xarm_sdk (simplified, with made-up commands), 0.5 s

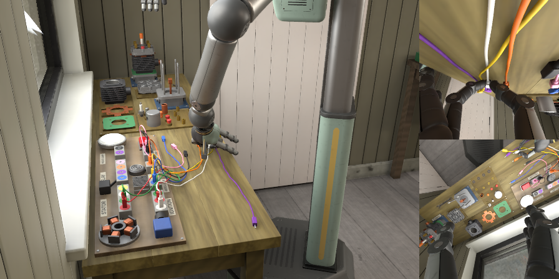R 546 40 454, 0 0 -100, 0 100 0, 126, tips 0 -75 145, 23 74 147, 0 74 147, -23 74 147. L 309 254 16, 9 -66 -75, 99 11 2, 5, tips 0 10 143, 23 -96 134, 0 -13 146, -23 -94 136. Base. Camera -33 1587 686, 22 -88 -43, -97 -24 -1
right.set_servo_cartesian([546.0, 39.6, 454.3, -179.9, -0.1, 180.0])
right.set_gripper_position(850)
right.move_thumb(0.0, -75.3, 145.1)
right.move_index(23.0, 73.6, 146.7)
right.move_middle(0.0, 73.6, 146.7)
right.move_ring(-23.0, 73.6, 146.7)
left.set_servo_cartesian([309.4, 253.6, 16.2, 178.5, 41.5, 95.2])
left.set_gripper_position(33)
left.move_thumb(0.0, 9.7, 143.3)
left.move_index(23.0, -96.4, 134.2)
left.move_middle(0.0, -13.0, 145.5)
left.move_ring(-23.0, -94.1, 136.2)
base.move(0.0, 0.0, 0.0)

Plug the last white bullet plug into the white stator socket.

right.set_servo_cartesian([546.3, 39.7, 454.2, -179.9, -0.1, 180.0])
left.set_servo_cartesian([320.4, 267.6, 82.9, 178.8, 35.2, 95.5])
left.set_gripper_position(0)
left.move_thumb(0.0, -1.9, 138.3)
left.move_index(23.0, -83.4, 142.6)
left.move_middle(0.0, 8.5, 136.1)
left.move_ring(-23.0, -81.2, 144.0)
